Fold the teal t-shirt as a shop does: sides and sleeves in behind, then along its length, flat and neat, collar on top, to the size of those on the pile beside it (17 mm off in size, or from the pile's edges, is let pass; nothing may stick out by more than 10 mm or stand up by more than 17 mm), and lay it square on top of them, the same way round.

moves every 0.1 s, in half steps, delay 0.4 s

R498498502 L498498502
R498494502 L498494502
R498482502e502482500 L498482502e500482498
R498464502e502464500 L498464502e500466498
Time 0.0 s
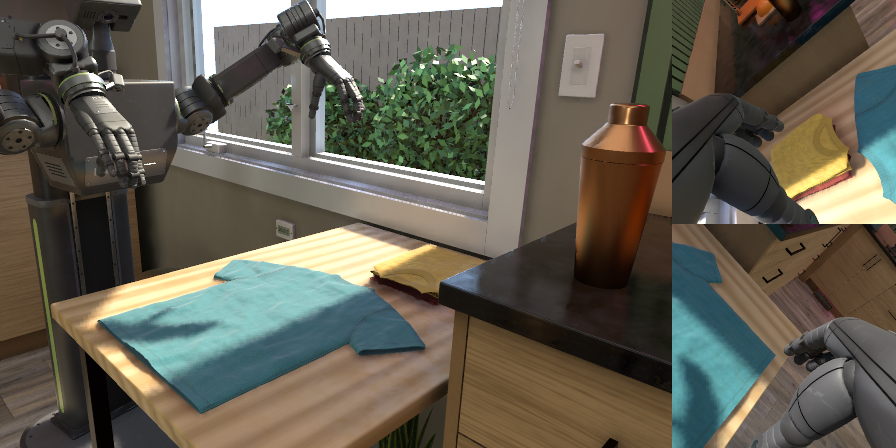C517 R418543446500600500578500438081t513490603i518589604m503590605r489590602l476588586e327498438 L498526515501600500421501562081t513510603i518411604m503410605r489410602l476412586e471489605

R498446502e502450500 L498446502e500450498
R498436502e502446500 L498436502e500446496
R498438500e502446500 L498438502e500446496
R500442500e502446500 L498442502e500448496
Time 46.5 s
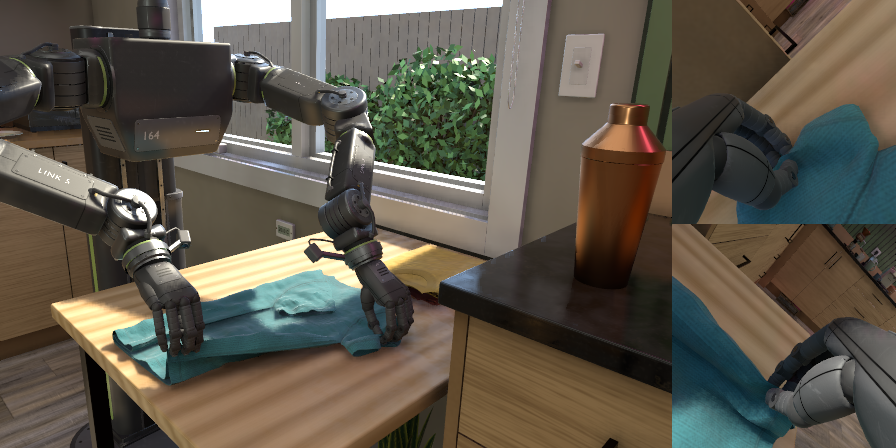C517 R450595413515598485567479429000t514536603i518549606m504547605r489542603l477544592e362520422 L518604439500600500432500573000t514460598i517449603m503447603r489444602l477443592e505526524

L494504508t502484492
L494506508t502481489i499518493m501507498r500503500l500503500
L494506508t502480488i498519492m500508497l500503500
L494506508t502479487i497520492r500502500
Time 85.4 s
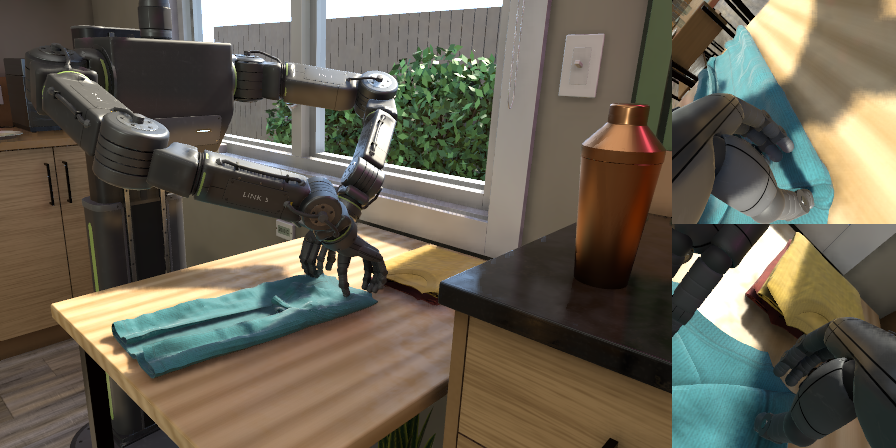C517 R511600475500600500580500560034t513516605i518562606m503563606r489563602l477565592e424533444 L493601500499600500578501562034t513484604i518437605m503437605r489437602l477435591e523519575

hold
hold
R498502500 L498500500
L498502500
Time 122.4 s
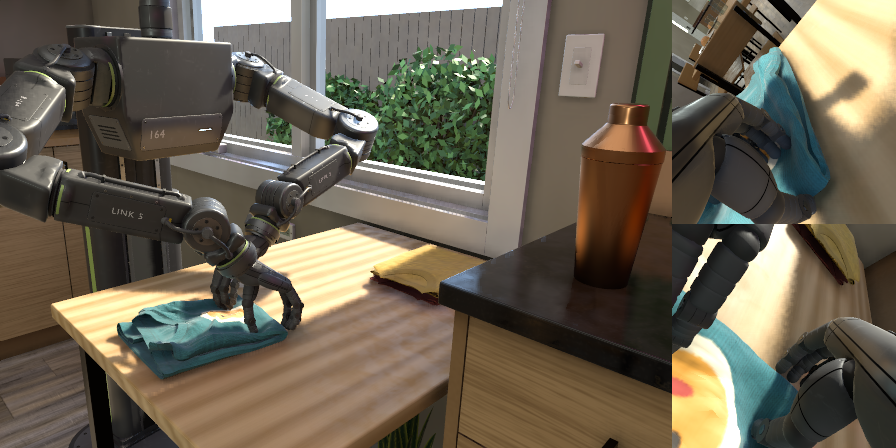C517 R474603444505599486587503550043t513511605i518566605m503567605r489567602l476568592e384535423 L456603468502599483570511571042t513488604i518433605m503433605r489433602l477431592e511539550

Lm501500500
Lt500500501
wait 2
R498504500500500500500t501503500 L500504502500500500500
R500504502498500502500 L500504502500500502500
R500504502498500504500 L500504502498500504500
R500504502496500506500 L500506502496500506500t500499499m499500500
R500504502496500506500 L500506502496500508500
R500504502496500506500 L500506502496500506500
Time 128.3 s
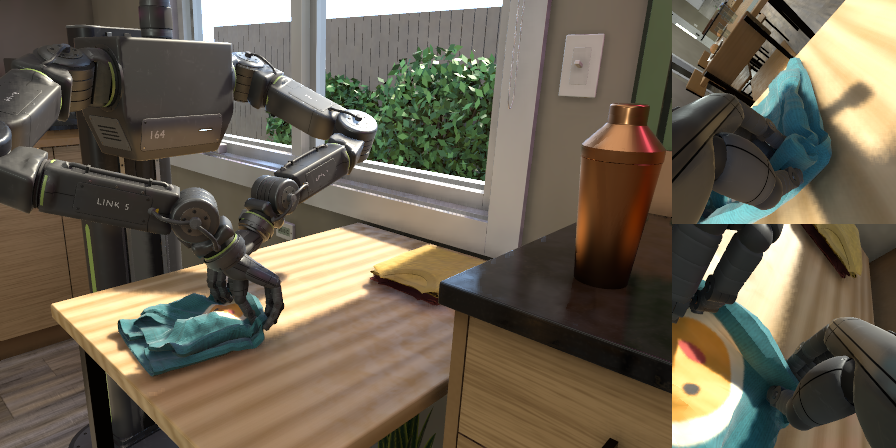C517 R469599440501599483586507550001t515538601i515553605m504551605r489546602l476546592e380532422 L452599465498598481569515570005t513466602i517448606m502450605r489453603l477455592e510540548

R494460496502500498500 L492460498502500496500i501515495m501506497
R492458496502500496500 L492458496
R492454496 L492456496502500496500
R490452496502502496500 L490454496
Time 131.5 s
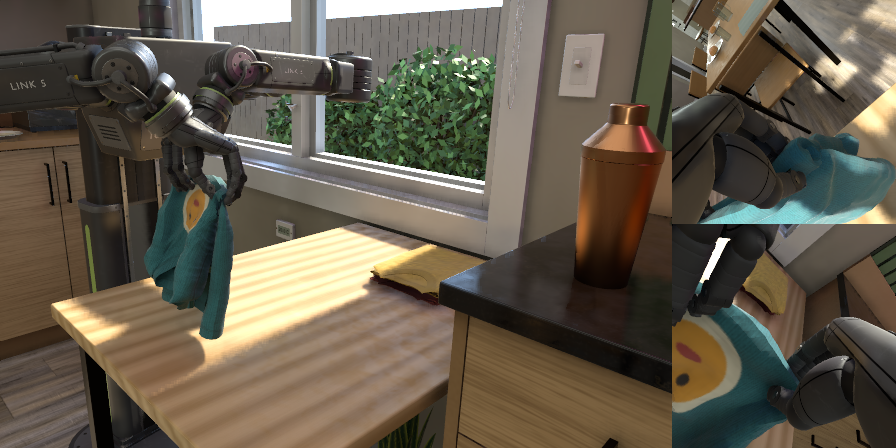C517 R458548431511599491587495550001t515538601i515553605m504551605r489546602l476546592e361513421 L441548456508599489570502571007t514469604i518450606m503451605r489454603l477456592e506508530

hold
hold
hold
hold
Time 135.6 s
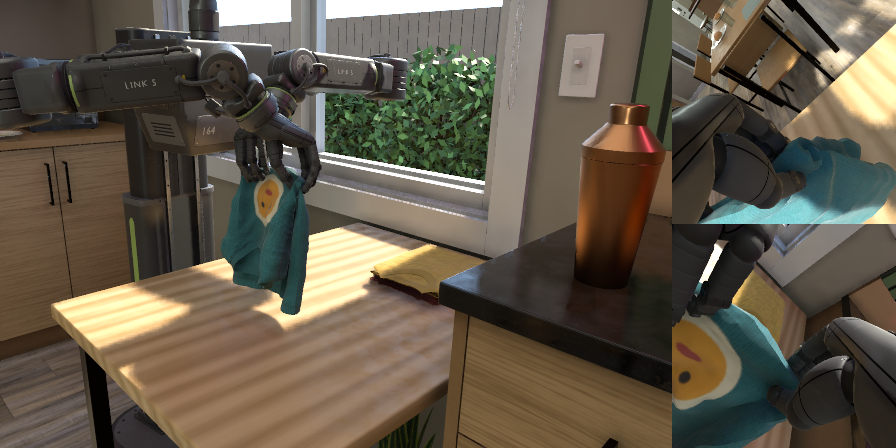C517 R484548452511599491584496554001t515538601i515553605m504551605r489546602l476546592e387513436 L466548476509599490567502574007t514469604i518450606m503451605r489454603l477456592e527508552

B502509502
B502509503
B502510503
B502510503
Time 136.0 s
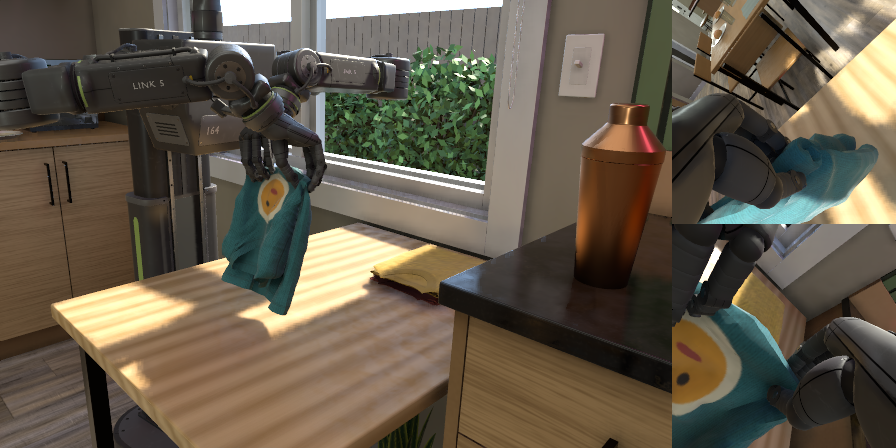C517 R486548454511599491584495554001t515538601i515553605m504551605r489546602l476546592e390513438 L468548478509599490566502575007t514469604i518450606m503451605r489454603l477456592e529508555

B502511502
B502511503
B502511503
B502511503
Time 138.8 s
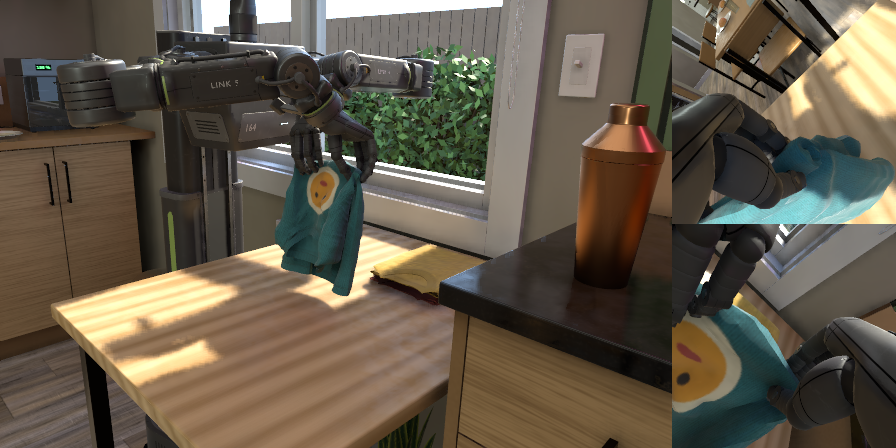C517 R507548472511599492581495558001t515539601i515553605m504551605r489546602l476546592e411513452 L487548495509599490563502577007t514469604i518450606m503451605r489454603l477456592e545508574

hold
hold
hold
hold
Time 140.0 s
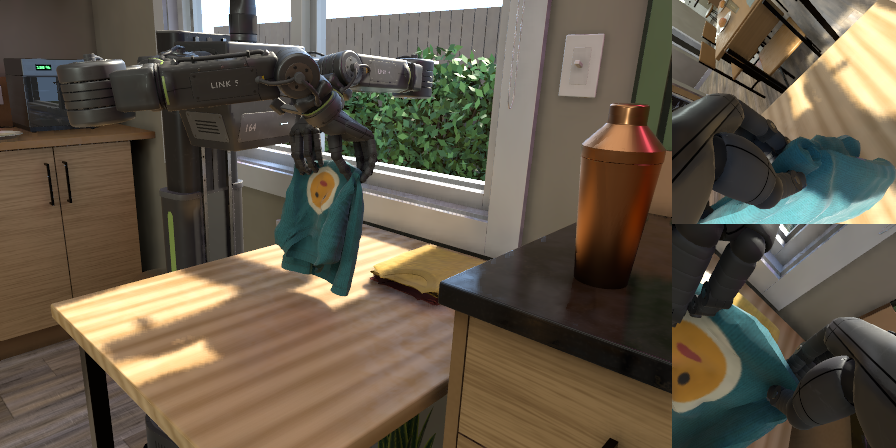C517 R507548472511599492581495558001t515539601i515553605m504551605r489546602l476546592e411513452 L487548495509599490563502577007t514469604i518450606m503451605r489454603l477456592e545508574

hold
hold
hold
B500500501
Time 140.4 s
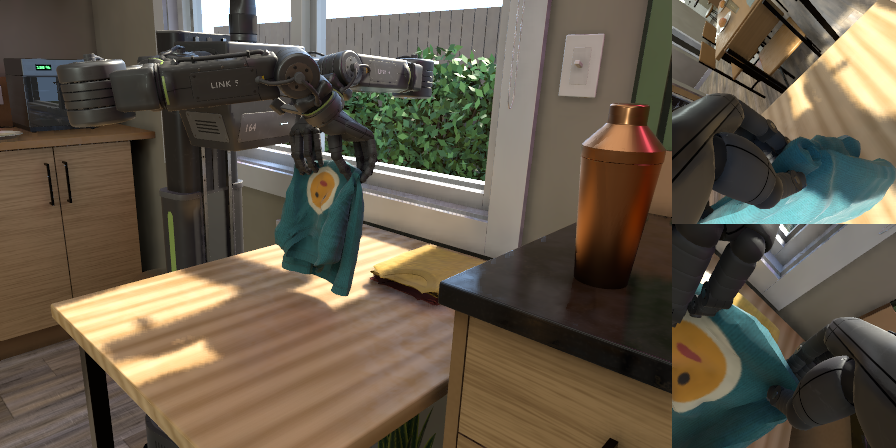C517 R507548472511599492581495558001t515539601i515553605m504551605r489546602l476546592e411513452 L487548495509599490563502577007t514469604i518450606m503451605r489454603l477456592e545508574

B500499511
B499499528
B499498546
B499498555
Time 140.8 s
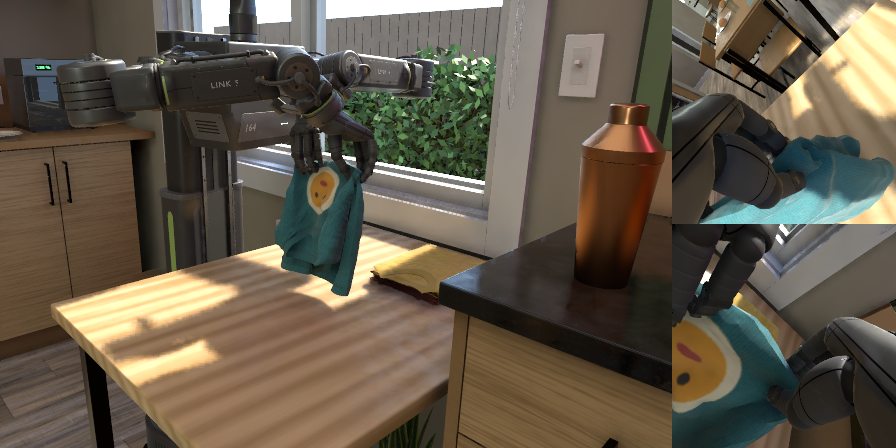C517 R507548472511599492581495558001t515539601i515553605m504551605r489546602l476546592e411513452 L487548495509599490563502577007t514469604i518450606m503451605r489454603l477456592e545508574

B499498554
B499498543
B499499525
hold
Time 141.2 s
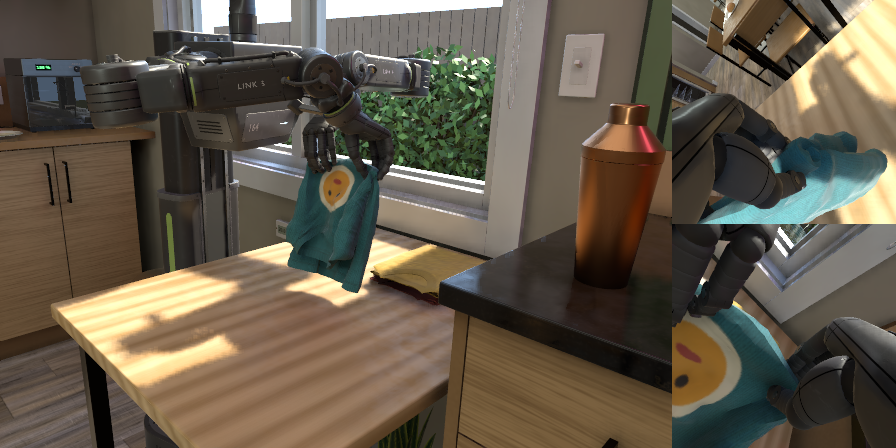C517 R516548479512599493576495565001t515539601i515553605m504551605r489546602l476546592e420513450 L495548500510599491556502583007t514470604i518450606m503451605r489454603l477456592e545508582

hold
hold
hold
hold
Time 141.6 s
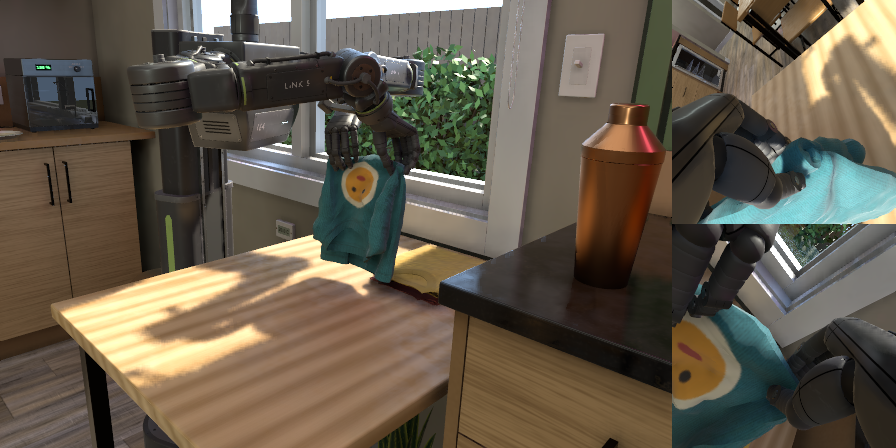C517 R526548488513599494568496573001t515539601i515553605m504551605r489546602l476546592e436513449 L503548506511599492546502589007t513470604i518450606m503451605r489454603l477456592e543508596

hold
hold
hold
R500498502 L500498502
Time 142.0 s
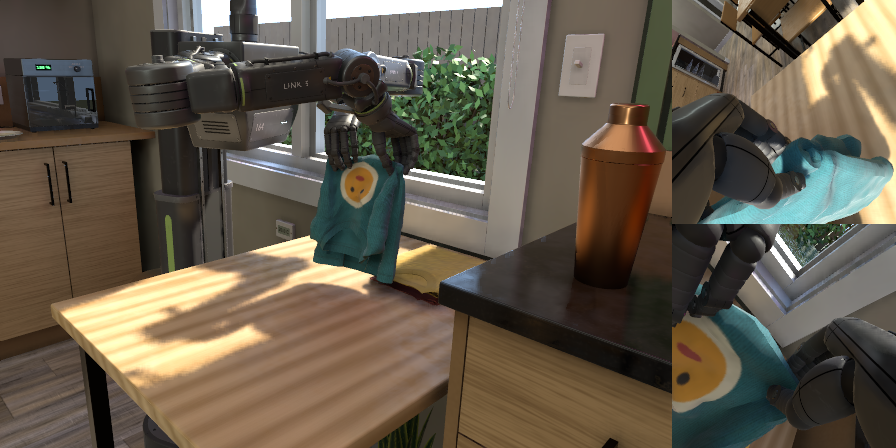C517 R526548487513599494568495573001t515539601i515553605m504551605r489545602l476546592e436513449 L503548506511599492547502588007t513470604i518450606m503451605r489454603l477456592e543508596

L502498502
R504498500 L504498500
R504498496500502500500 L506500498500502500500
R508498494 L508500496
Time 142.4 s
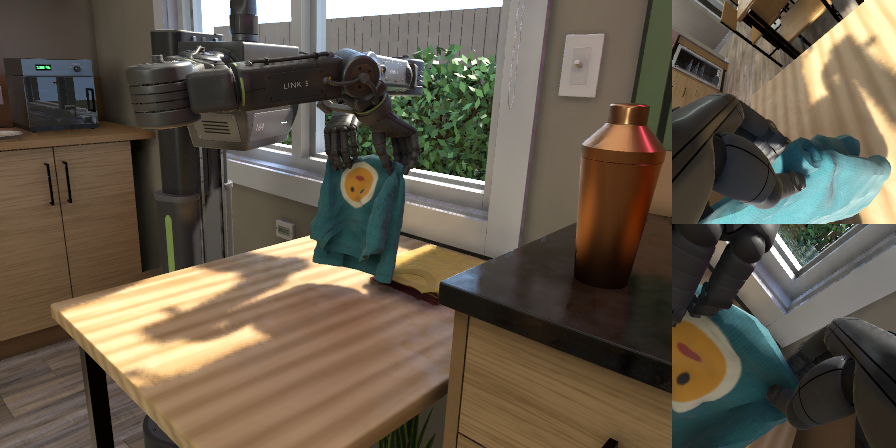C517 R526548487513599494568495573001t515539601i515553605m504551605r489545602l476546592e436513449 L503548506511599492547502588007t513470604i518450606m503451605r489454603l477456592e543508596

R510498492500504500500 L510498494500504500500
R512498490500504500500 L514498492t502480492i499515494m500506497
R512498488500506500500 L516498492498504500500
R514498486 L518498490498504500500t502477490i499517493m500507497r501504498
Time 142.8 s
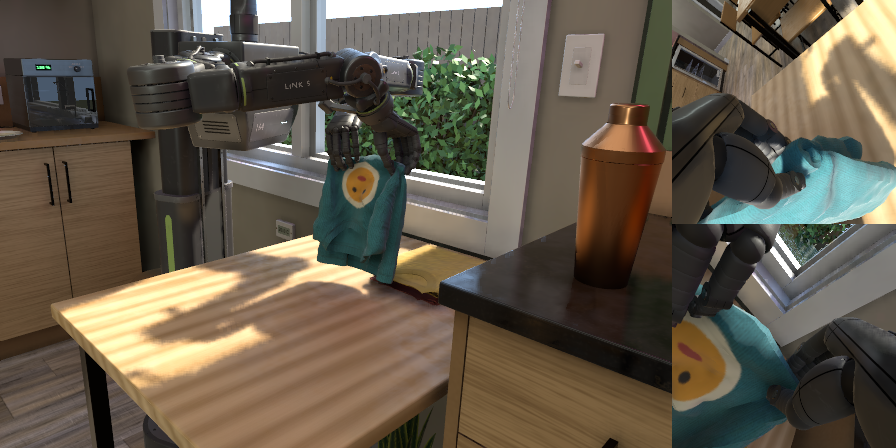C517 R527548487513599494569495573001t515539601i515553605m504551605r489545602l476546592e437513449 L504548505511599492547502588007t513470604i518450606m503451605r489454603l477456592e543509596

R516498486500506498500 L520498490498506500500t503473487i498519492m501508496r501505498
R518498484 L522498488t504470485i498520491m501509496
R520500482498506498500 L522498488500506500500t504467482i498522490m501510496
R520498480498506500500 L522498486500506500500t505465479i500525488m500511495r501506498
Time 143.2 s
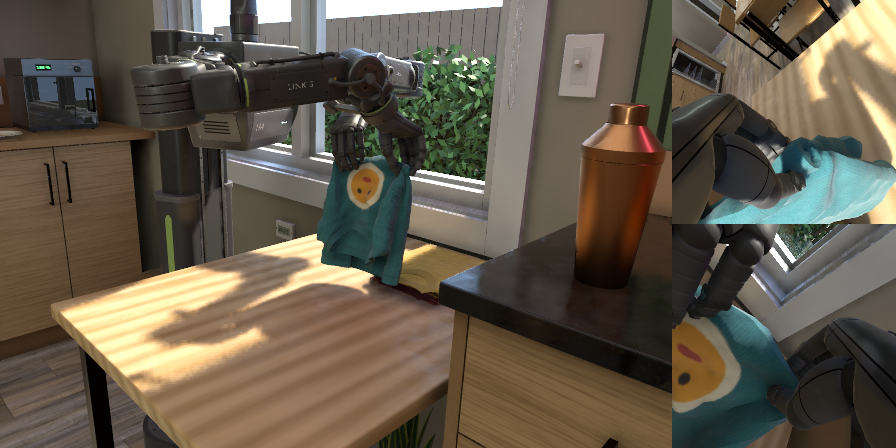C517 R529548485512599494571495571001t515539601i515553605m504551605r489545602l476546592e438513449 L506548504511599492549502587007t513470604i518450606m503451605r489454603l477456592e543509595

R520498480500508500500 L524498486500506500500l500501500
R520498480500508500500 L526500486498506500500t505465479m500512494
R520498482 L526498486r501507497
R520498482500506500500 L524498486498504498500i498526488
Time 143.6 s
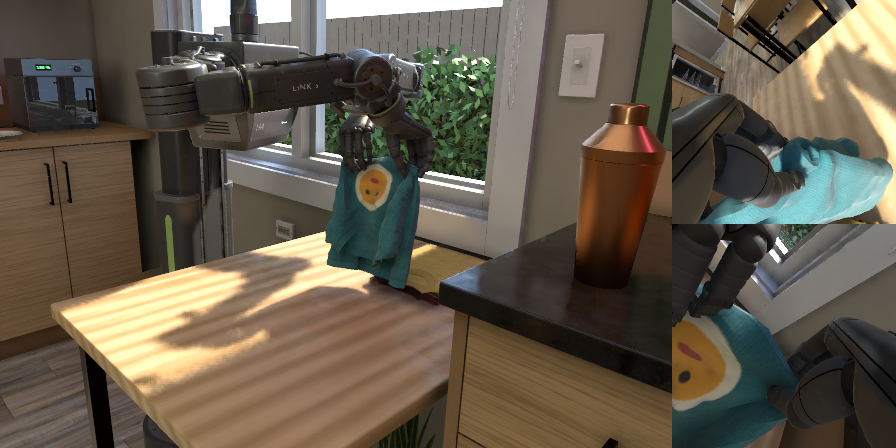C517 R532548481513599494572495569001t515539601i515553605m504551605r489545602l476546592e440514449 L510548501510599492552502585005t513468604i517450606m504451606r489454603l477456592e543510594

R520498482500506498500 L522498486500506498500l500501500
R520498482500506498500 L522498486500506500500
R518498484498506498500 L522498488500506500500t505464478m502512494
R516498484498506500500 L520498490
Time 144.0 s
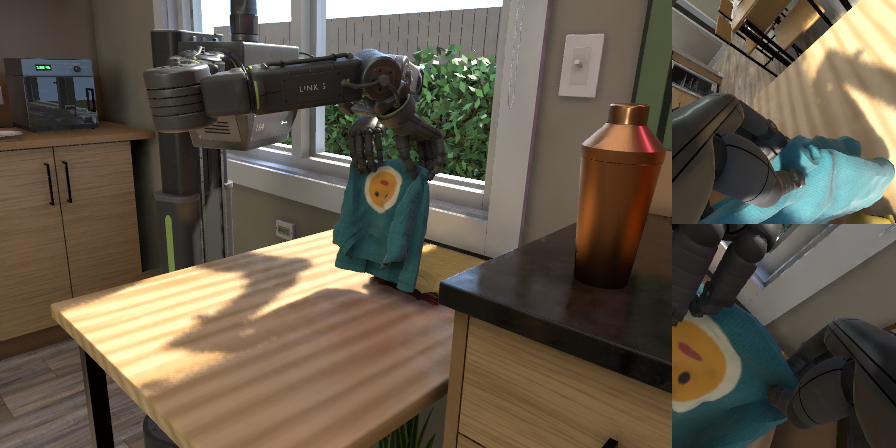C517 R536548477512599493575495566001t515539601i515553605m504551605r489545602l476546592e442514450 L515548498510599491555502584005t514468604i518450606m502451605r489454603l477457592e542512593

R516498486498506500500 L518498490498504500500
R514498488 L516498492
R512498490500504500500 L514498494500504500500
R508498492 L510498496
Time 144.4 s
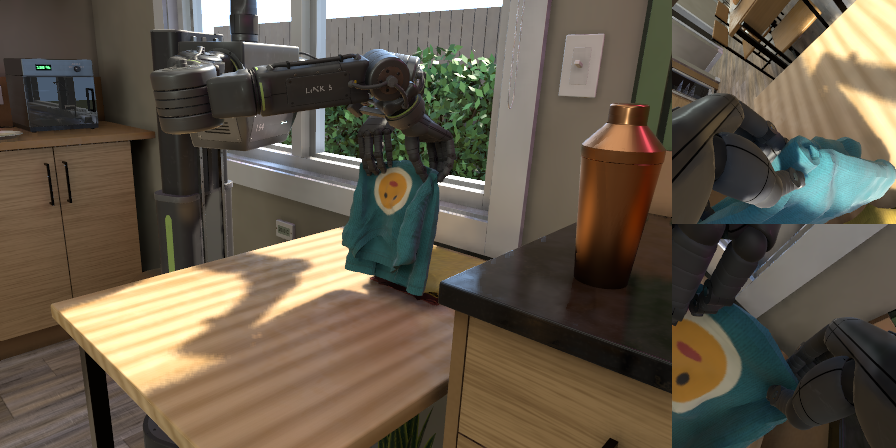C517 R540548474513599493577495563001t515539601i515553605m504551605r489546602l476546592e444514450 L519548495510599491558502581005t513468604i517450607m504452605r489455603l477457592e541513590

R506498494 L508498496500502498500
R504498496500502498500 L506498498
R504498498 L504498500
hold
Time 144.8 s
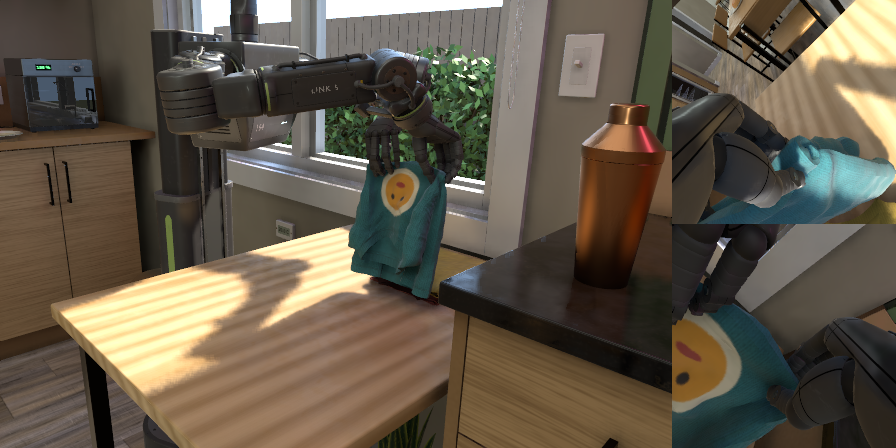C517 R542548471512599492579495561001t515539601i515553605m504551605r489546602l476546592e447514450 L522548493509599490560502580005t514468604i517450607m505451605r489455603l477457592e540514589

hold
hold
hold
hold
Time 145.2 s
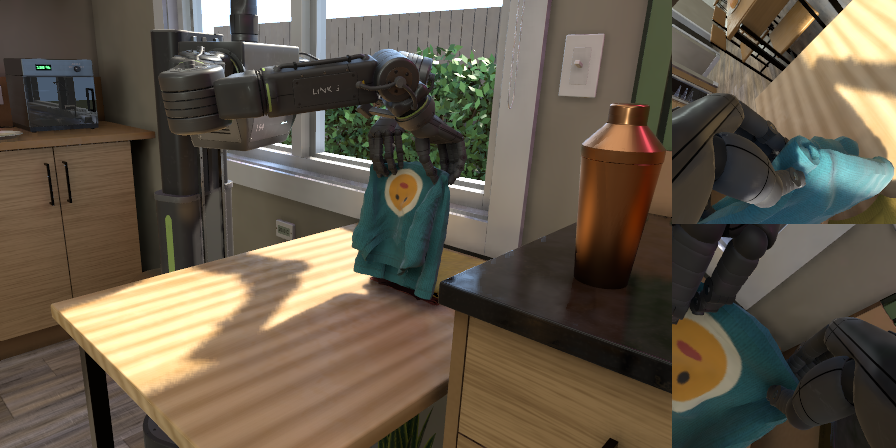C517 R543548470513599493580494560001t515539601i515553605m504551605r489546602l476546592e447515451 L523548492510599490560502580005t514468604i517450607m505451605r489455603l477457592e540514587

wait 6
R498500504 L498500504
R500504504 L500504504e500498500
R500508504 L500510504e500500500
R500512504 L500512504t503470484i499523490m499510495r501505498
R500514504500502502500 L500514504
R502514504 L500514504498502502500t502477490i499519493m499508497
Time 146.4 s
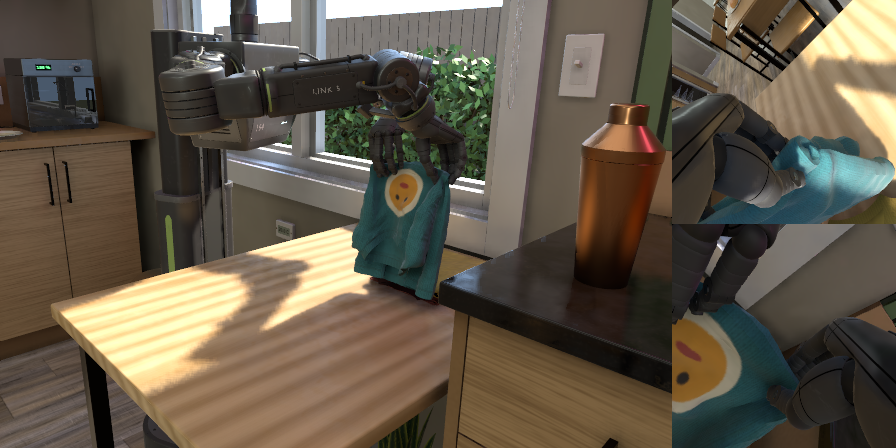C517 R543548470513599493580494560001t515539601i515553605m504551605r489546602l476546592e447515451 L523548492510599490560502580005t514468604i517450607m505451605r489455603l477457592e540514587

R502512504 L500512504t501482493i499516494m500507497r501504498
R500508504 L500510506l500501499
R500504504 Lt502477490i501518493m501508496r501504498
R500502506 L500502506t502480492i500516494m501507497
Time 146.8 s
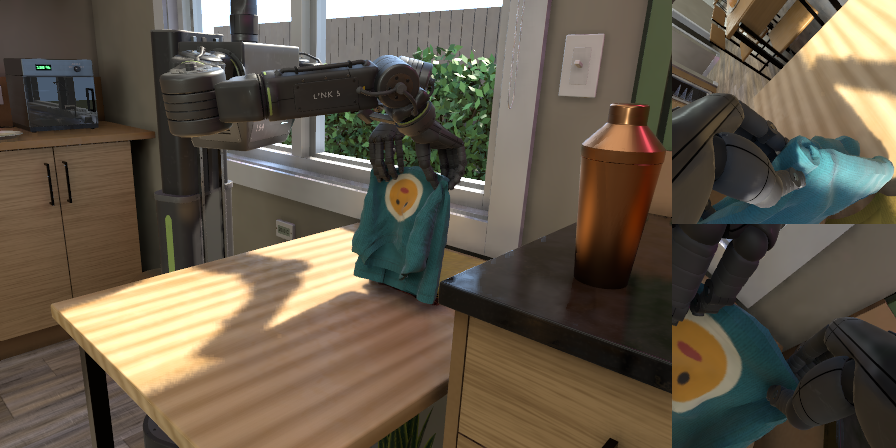C517 R544550471512599493580495560001t515539601i515553605m504551605r489546602l476546592e447515451 L523550493510599490560502580005t514468604i518450607m503451606r489455603l477457592e540514588

R504502508498500500500 L502502508
R506504512 L506502512
R510504514498500502500 L510504516498500502500r500503499
R514506518498500502500e524498506 L514506518
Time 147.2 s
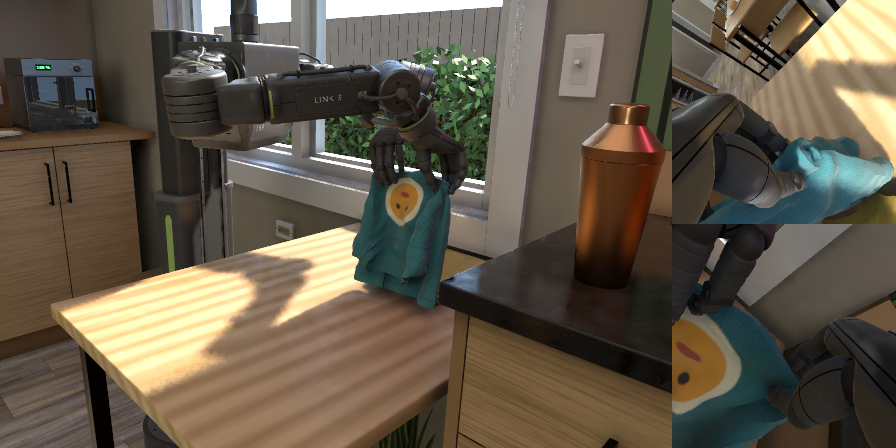C517 R544552471512599493580495560001t515539601i515553605m504551605r489546602l476546592e448516451 L524552493509599490561503579006t514470604i518450607m503452606r489455603l477458591e540516588

R518508520496500504500e530498508 L518508522496498502500
R520510524e530496508 L520512524496498502500r501504498
R522512528496500504500 L522514528496500504500
R526514530496500502500 L524516530
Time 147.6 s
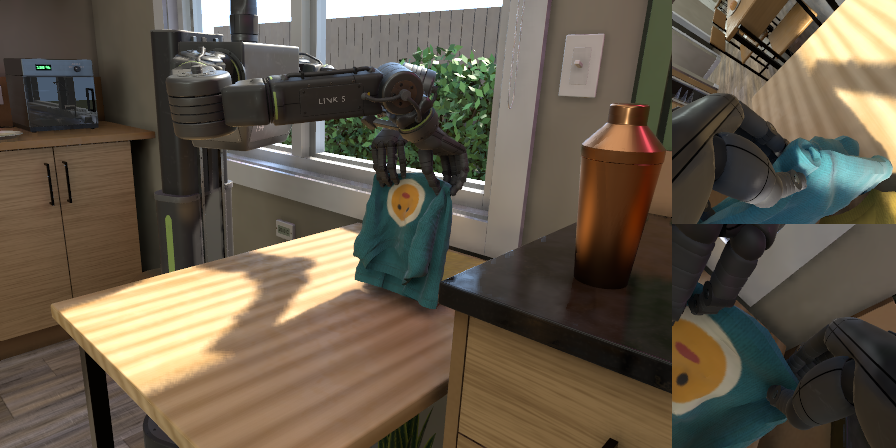C517 R545553472511599492580496560001t515539601i515553605m504551605r489546602l476546592e449516451 L525553494509599489561503579006t513470604i517450607m503452606r489455603l476458591e541516590

R528516532496500504500 L528516532496500504500
R528520534496500504500 L528520534496500504500
R530522534494500504500 L530522536496500504500
R530524536494500504500 L530524536496500504500
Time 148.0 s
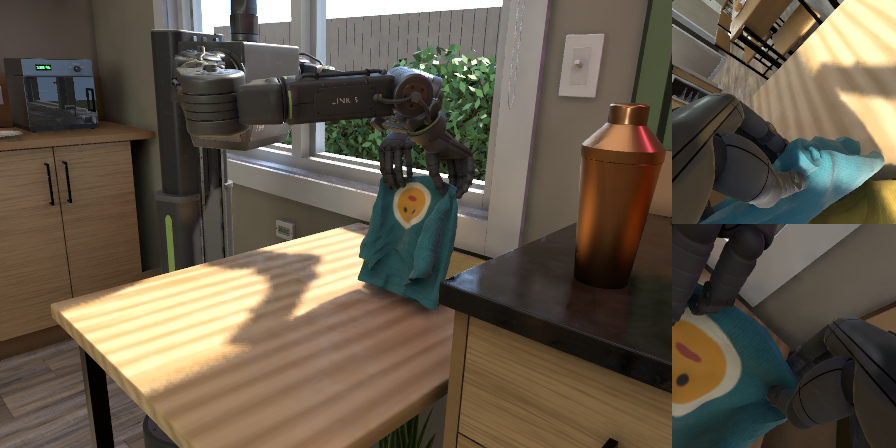C517 R549555476509599490580499560001t515539601i515553605m504551605r489546602l476546592e454516452 L529555498507599487561506579006t513470604i517450607m503452606r489455603l476458591e542519594

R532524536494500504500 L532526536496500506500
R530526536494502504500 L532526536494500506500
R530526536494500506500 L530528536
R530528536494500506500 L530528536494498504500e504518534
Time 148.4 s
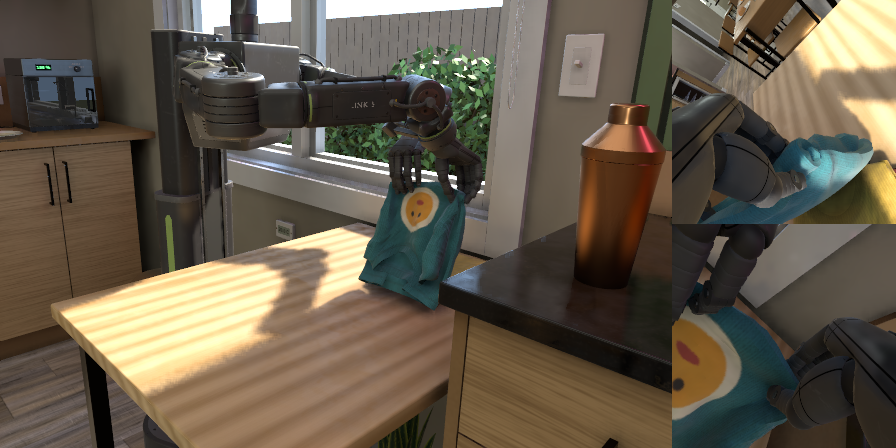C517 R554559481506599487580503560001t515539601i515553605m504551605r489546602l476546592e460517455 L534559504505599485560509579006t513470604i517450607m503452606r489455603l476458591e544523600

R496494502500500498500 L500498504500500500500
Ri502476490
hold
R494494498
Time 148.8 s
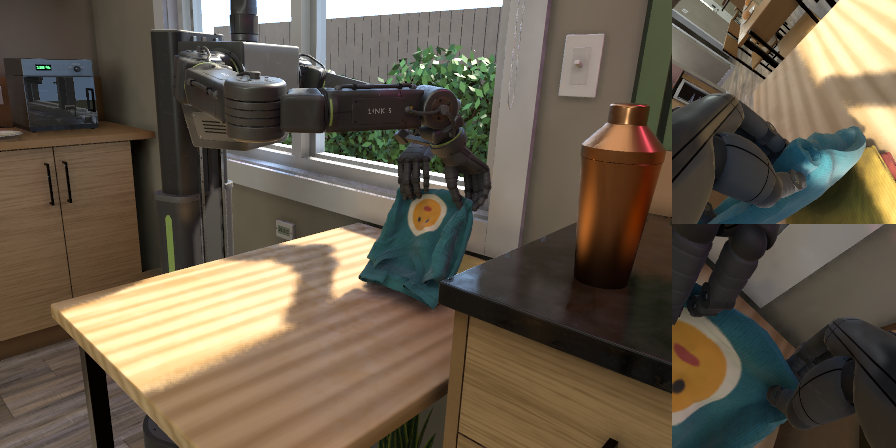C517 R559564487503599484580507560001t515538601i515553605m504551605r489546602l476546592e468518459 L538563507502598483560512579006t513470604i517450607m503452606r489455603l476458591e544527606

Rm500488495
Rt503527483r500498500
Rl501499500
Rm500488494
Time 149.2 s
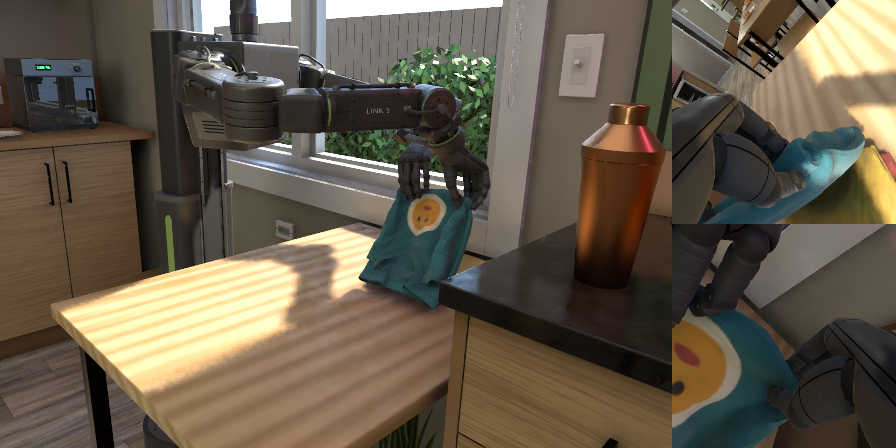C517 R558563486505599484580506560001t515538601i515553606m504551605r489546602l476546592e467518459 L538563508502599483560512579006t513470604i517450607m503452606r489455603l476458591e544527606

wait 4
R498498498500502500500 L498498500498502500500 B499498503
R496498494500504500500 L498498496 B498496508
R492498488500506500500 L496498492500506500500 B497494513
R488498484500508500500 L494498490500508500500 B496492516
R488498480500508500500 L494498488500508500500t502477490i500517493 B495490518
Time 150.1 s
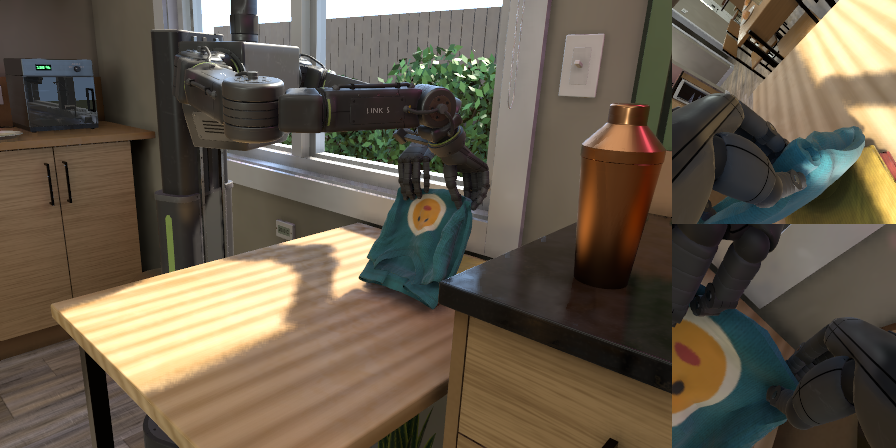C517 R558563486505599484580506560001t515538601i515553606m504551606r489544602l477545592e467518458 L538563508502599483560512579006t513470604i517450607m503452606r489455603l476458591e544527606

R486498478500510500500 L494498486500508500500t503473488i500520492m501509496r501504498 B495490520
R486498478500510500500 L494498484500510500500t503470485i500522491m501510495r501505498 B495490520
R488498480500510500500 L496498486500510500500t504467482i500524489m501511494 B495490520
R490498482500508500500 L496500488498508498500t505464479i501526488m500512494r501506497 B495491518
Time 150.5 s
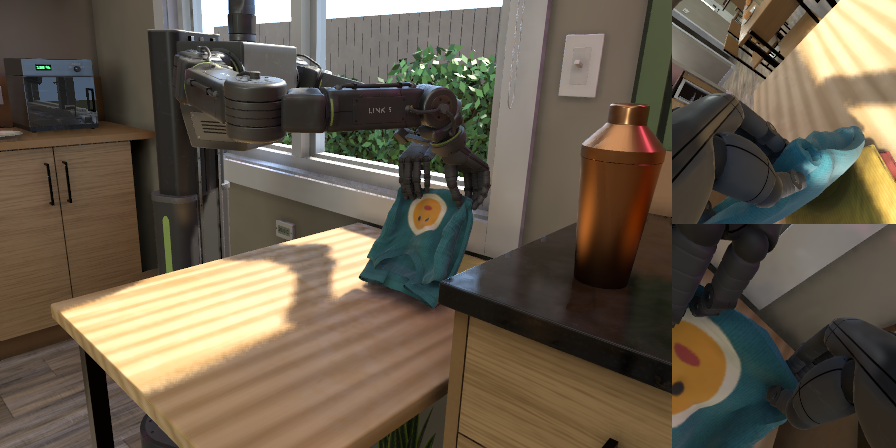C517 R559563487504599485580506560001t515538601i515553606m504551606r489544602l477545592e468518457 L538563508502598483560513579006t513470604i517450607m503452606r489455603l476458591e541527605

R490498484500508500500 L496500490498506498500t505463478i500527487 B496492515
R492498488 L494498492500506500500m501512494 B497494512
R494498492498504500500 L496498496500504500500t504466480i498525488r500505498 B498496508
Lt503470485i498522490m502510495r500504498l500501500
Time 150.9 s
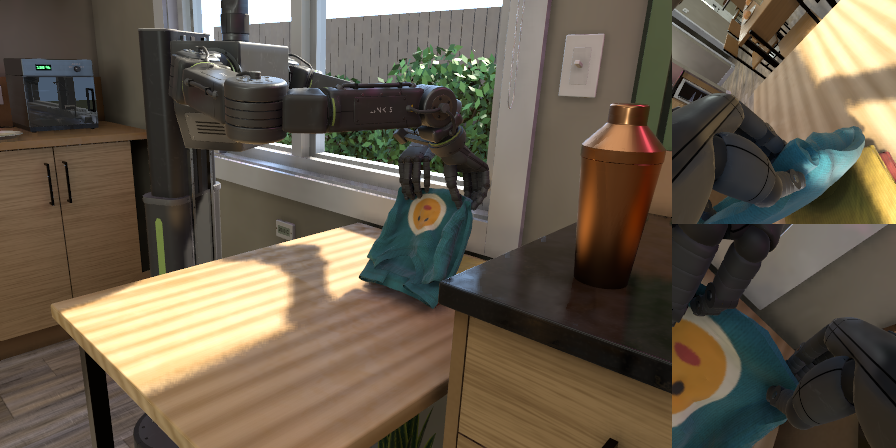C517 R558563487504599485580506560001t515538601i515553606m504551606r489544602l477545592e469518454 L538563508502599483560513579005t513469604i515450607m504452606r490455603l476458591e535527604

Lt501478491i498517493m500508496r500503499
Lt500481493i498516494m500507497
hold
hold
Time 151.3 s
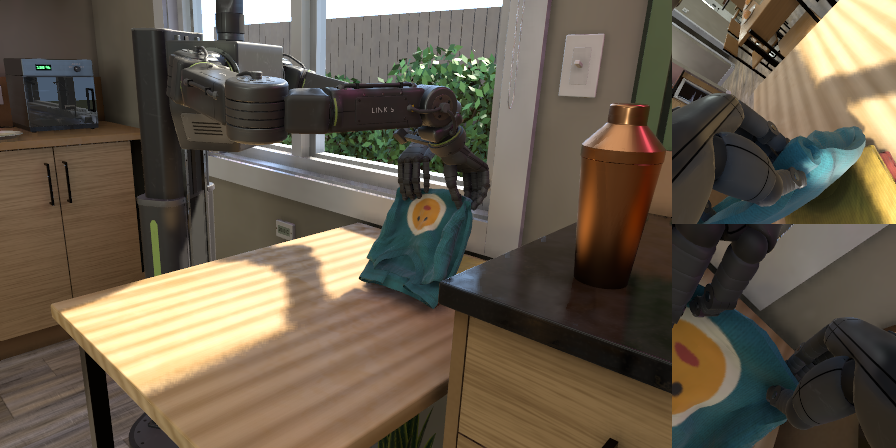C517 R558563486504599485579506560001t515538601i515553606m504551606r489544602l477545592e469518453 L538563508502599483560512579005t515469604i519450607m504452606r490455602l476458591e531527603

R500498502 L500498504502500496500
R502498504 L502498506506498494500
R504500506 L502500508
R504502508500500502500 L502504508
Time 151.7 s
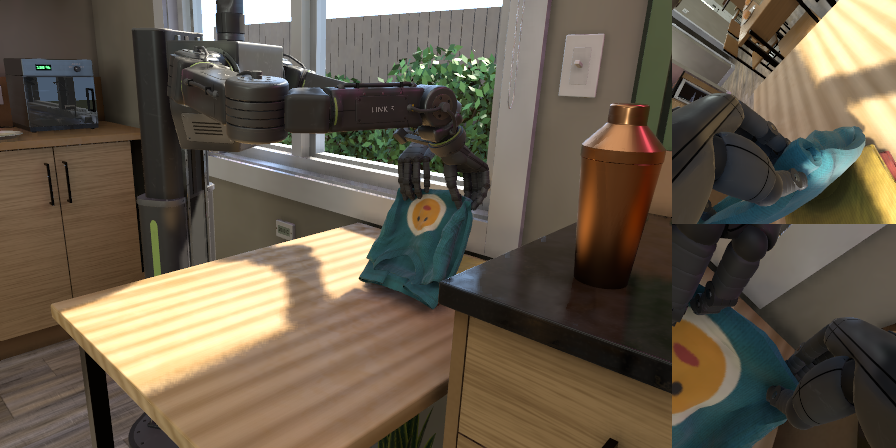C517 R558563486504599484580506560001t515538601i515553606m504551606r489544602l477545592e469518452 L538563508502598483560512579006t514470605i518450607m504452606r489455603l476459591e531527603

R506506510498500502500 L506506512
R508508514 L508508514r501504498
R512510516498500502500 L510510516498500500500
R512512518498500502500 L512512518498500502500
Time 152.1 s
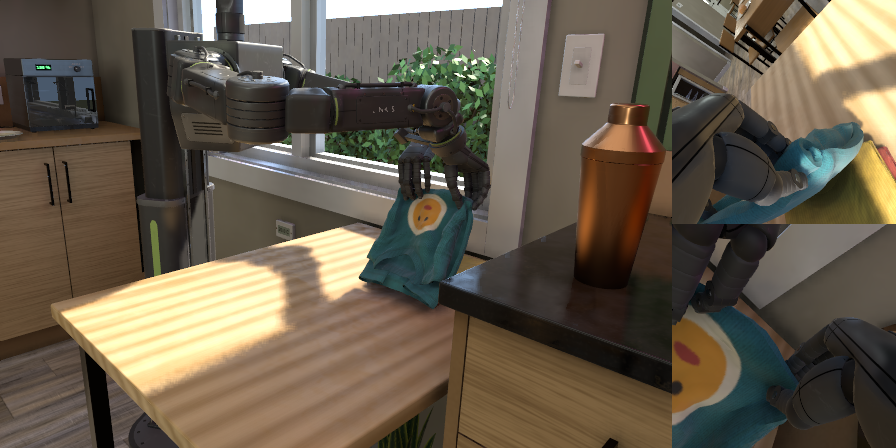C517 R559563486504599484580506560001t515538601i515553606m504551606r489544602l477545592e469518453 L539563508505599485560509580006t514470605i518450607m504452606r489455603l476459591e531526603

R514514518496500502500 L514514520
R516514520496500502500 L516516520498500502500
R518516522496500502500 L516518522
R518518522496500504500 L518520522498500502500
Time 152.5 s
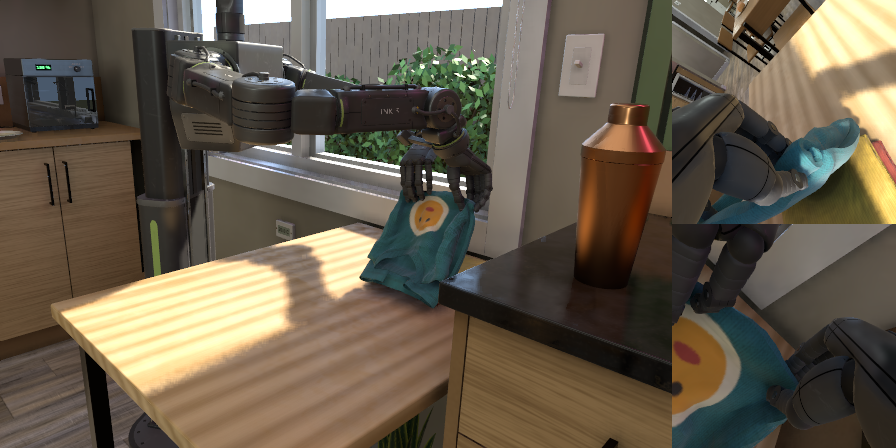C517 R560564488503599483580508560001t515538601i515553606m504551606r489544602l477545592e472518454 L540564510505599485560509580006t514470605i518450607m504452606r490455603l476459591e531527604

R518522524496500504500 L518520524498500502500
R518524524496502504500 L518522524496500502500
R520524524496500504500 L518524524
R520524524496500504500 L518526524496500502500
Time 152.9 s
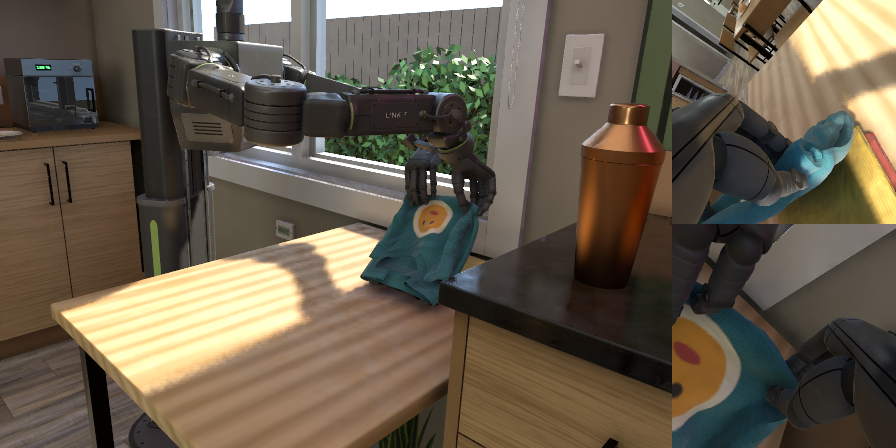C517 R563567491502598482579510560001t515538601i515553606m504551606r489544602l477545592e476519457 L543567513504599484560510579006t514470605i518450607m504452606r490455603l476459591e531529606

R520526524494500504500 L518526524
R518526522 L518526524498500502500
R518526522494500504500 L518526524498500502500
R518528522494500504500 L518528522498500504500
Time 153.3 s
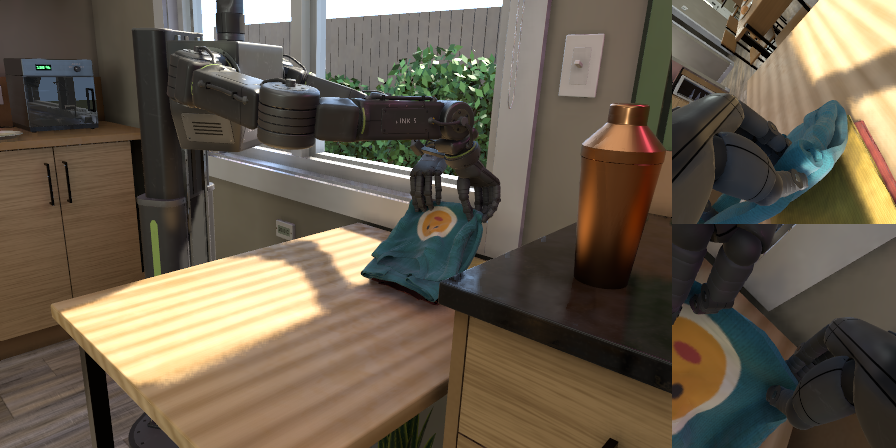C517 R567571495499598479579514560001t515538601i515553606m504551606r489544602l477545592e481521461 L546571517503598483560512579006t514470605i518450607m504452606r490455603l476459591e531532608

R516528522494500504500 L516528520496500504500
R514530520494500504500 L514530520
R512528518496500504500 L512528518
R512528516496500504500 L510528516498500502500
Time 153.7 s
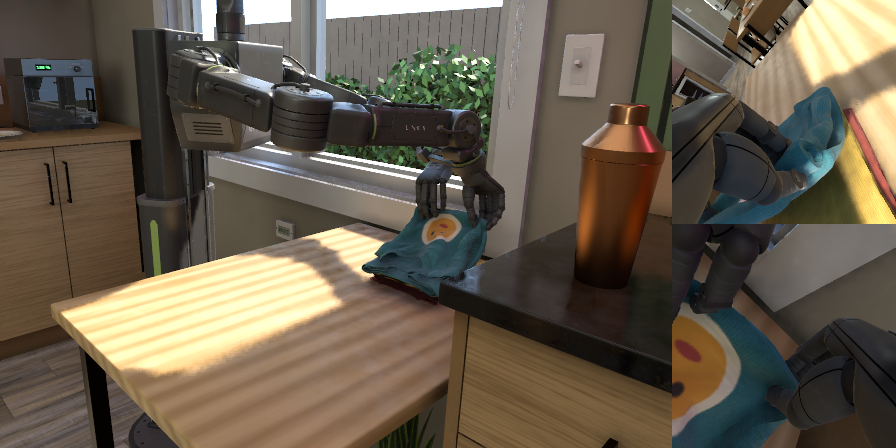C517 R570576498496597477579517559001t515538601i515552606m504551606r489544602l477545592e485523466 L550576520501598481560514579006t514470605i518450607m504452606r490455603l476459591e530535610

R510526514496500504500 L510526514
R510526514494500504500 L510526514496500502500
R508524512494502504500 L508524512496500502500
R506522510494502504500 L506524512
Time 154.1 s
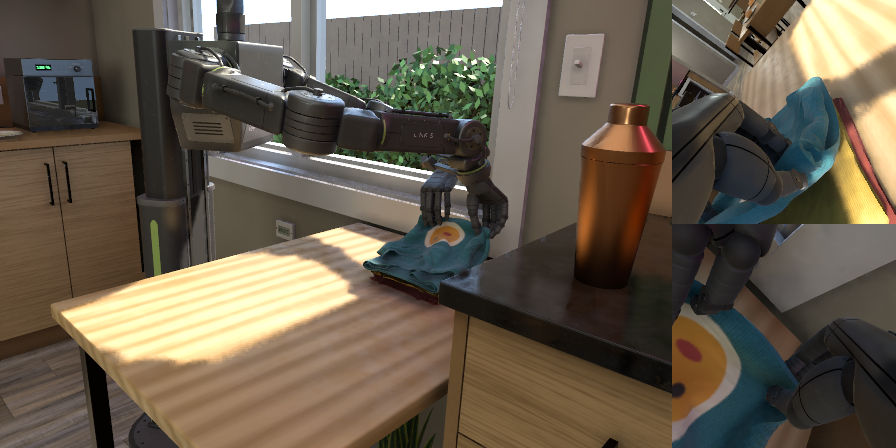C517 R573582502493596474578521559001t515538601i515552606m504551606r489544602l477545592e490525472 L553581524499598480560517579006t514470605i518450607m504452606r490455603l476459591e529538611

R504522508 L504522508498498502500e498504492
R504520506496500504500 L502520508498498502500
R502520506 L502518506
R502516506496500504500 L502516506498500502500
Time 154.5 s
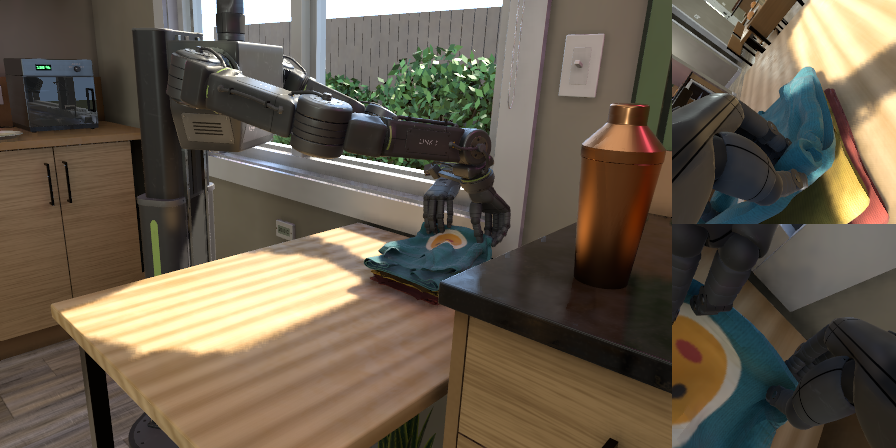C517 R575586504491595471577525558001t515538601i515552606m504551606r489544602l477545592e493526477 L555586526498598478559519578006t514470605i518450607m504452606r490455603l476459591e528540611

R500514506 L500514504
R500512502496500502500 L500514504
R500512502 L498512504498500500500
R500510502498500502500 L498510502
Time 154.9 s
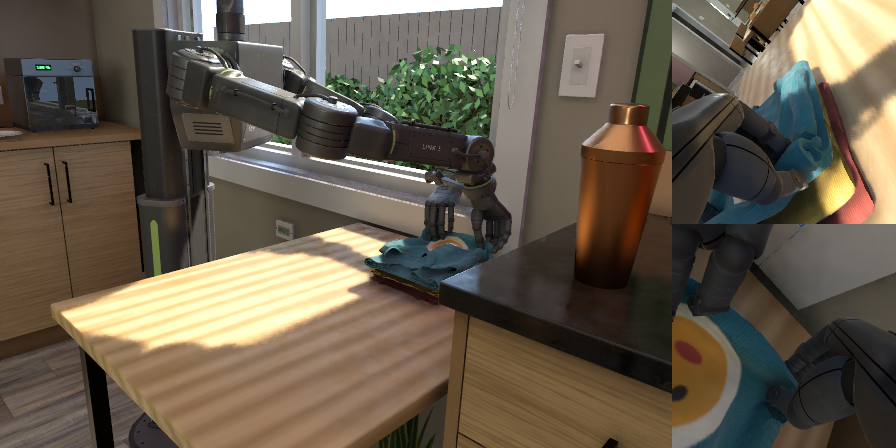C517 R576590505488594469577528557001t515538601i515552606m504551606r489544602l477545592e495528481 L556590527497597477559521578006t514470605i518450607m504452606r490455603l476459591e527541610

R498508502498500502500 L498508502
R498506500 L498506502500500502500
L498504502
hold
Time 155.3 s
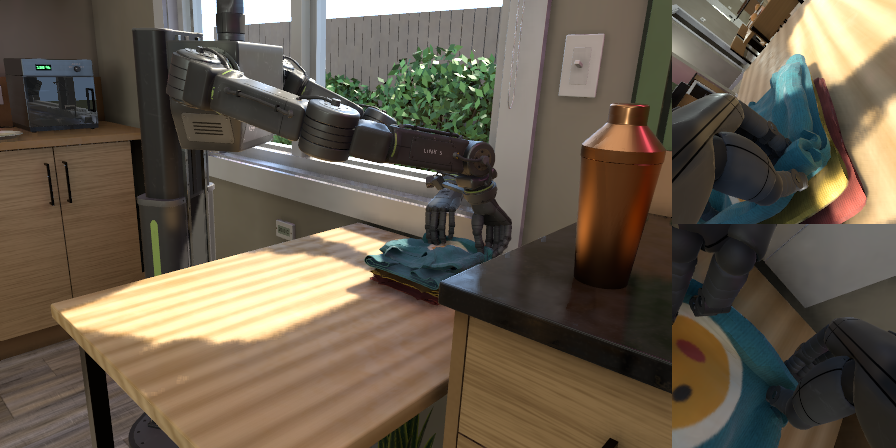C517 R576593505487594467577531557001t515538601i515552606m504551606r489544602l477545592e496529483 L556593527496597476559522578006t514470605i518450607m504452606r490455603l476459591e527542609

hold
hold
hold
hold
